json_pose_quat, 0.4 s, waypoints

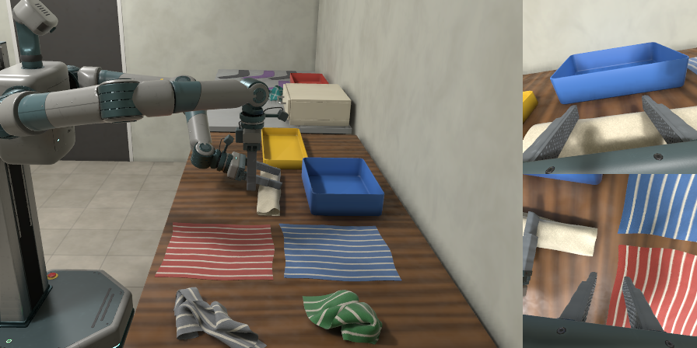R 759 -309 129, 0 0 -100, -1 -100 0, 45. L 845 -74 46, 96 -1 -30, -1 -100 0, 109. Base. Camera 753 -1606 676, 2 93 -37, 100 -2 2
{"right": {"position": [0.759, -0.309, 0.129], "rotation": [0.001, -1.000, 0.004, -0.002], "gripper": 0.045}, "left": {"position": [0.845, -0.074, 0.046], "rotation": [0.001, 0.805, -0.003, 0.594], "gripper": 0.109}, "base": [0.000, 0.000, 0.000]}

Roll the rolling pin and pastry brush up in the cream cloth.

{"right": {"position": [0.759, -0.309, 0.128]}, "left": {"position": [0.837, -0.075, 0.038], "rotation": [0.009, 0.810, 0.004, 0.586]}}
